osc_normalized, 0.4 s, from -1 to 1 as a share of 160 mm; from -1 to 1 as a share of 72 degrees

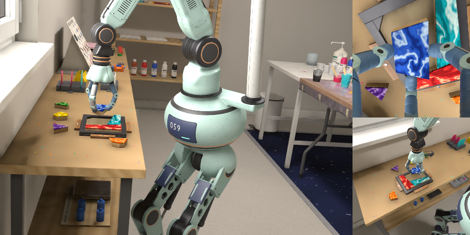R 350 -130 69, 1 0 -100, 6 100 0, 50, tips 0 -33 147, 29 16 147, -28 16 146. Base. Camera 1357 1045 499, -74 -61 -28, -65 75 10

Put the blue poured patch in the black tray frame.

[-0.025, -0.030, -0.234, 0.003, -0.002, 0.028, 0.51, 0.000, 0.000, 0.000, 0.000, 0.000, 0.000, 0.000, 0.000, 0.000, 0.000, 0.000, 0.000]
